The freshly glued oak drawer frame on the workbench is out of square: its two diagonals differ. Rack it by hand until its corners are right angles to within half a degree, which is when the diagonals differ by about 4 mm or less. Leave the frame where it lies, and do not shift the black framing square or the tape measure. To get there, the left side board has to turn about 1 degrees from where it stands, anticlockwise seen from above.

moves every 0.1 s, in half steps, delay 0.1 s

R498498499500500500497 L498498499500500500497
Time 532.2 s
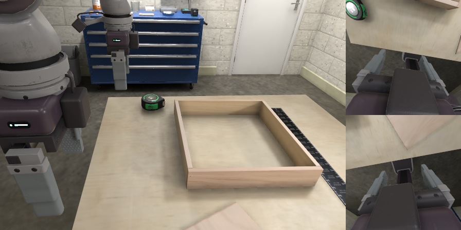C532 R464562302499600500510500401094e408471279 L467566391500600500511500401094e409476373

R508504509500500497500 L511502509501500496500
R526512525501500493496 L529508525501500488496
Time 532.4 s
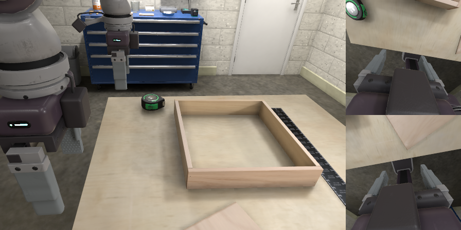C532 R464562303500600500510500401091e408471279 L468566392501600500511500401091e409476373

R542520540502500491500 L546516539501502483500
R555526550501502488494 L560524550502502478495
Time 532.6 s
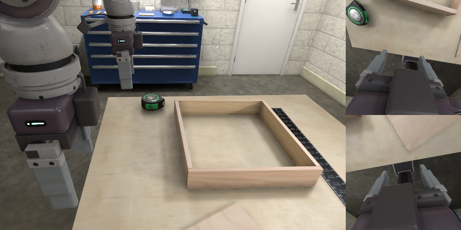C532 R468563306502600500510500401087e411473280 L472568395506600500510499401087e411477374

R562534556501502486500 L570528557504500475500
R568540563504502482495 L576532562504500472494
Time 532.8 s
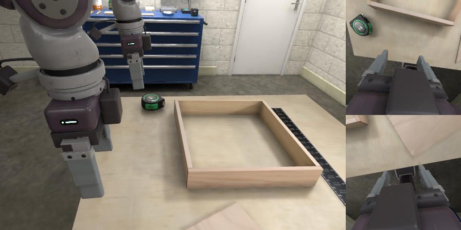C532 R475567312507600500509499400081e415475284 L479571401514599500510499400082e414480377

R571542565504500482500 L579534564503502470500
R571544565502500481495 L579536567505502468495
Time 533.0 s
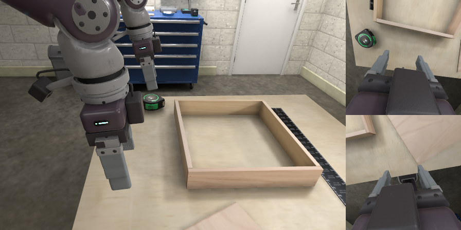C532 R483572319512599501509499400076e421480288 L488575408524597501509499400076e418484381

R569546567503502480500 L579536567505502468500
R571546565505502481494 L579536564505500468494
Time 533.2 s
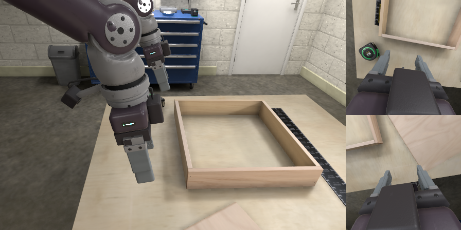C532 R491577327519598500508499400071e427486294 L497579415534594502508499400071e422490386

R571548565504500482500 L579538564505500468500
R572548564502500481496 L579538564505502468496
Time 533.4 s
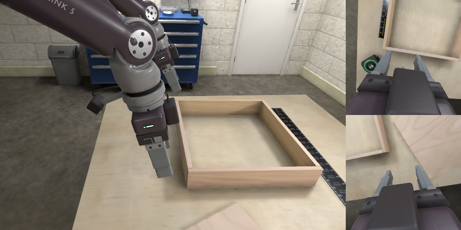C532 R499582334524597501507499400065e431493299 L507584423544590503508499400065e426497391

R567548560503502480500 L576538562503502470500
R561546555504502482497 L570534557505500471497
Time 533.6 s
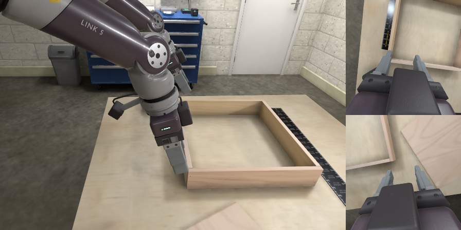C532 R507588341530595501507499400061e436501304 L516588430554584503507499400061e430505396

R551538548504500485500 L559530548505500474500
R543532539503500487500 L547526537502500478500
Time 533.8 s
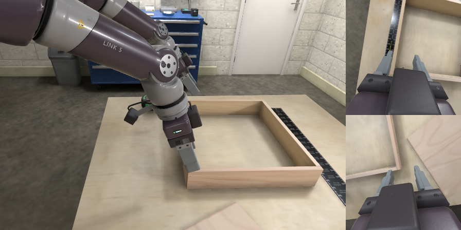C532 R513593347535594501506499400058e440511308 L523592436562579504507500400058e433515400

R532526527501500488500 L536518528501500483500
R522520520502500491500 L527514521503500487500
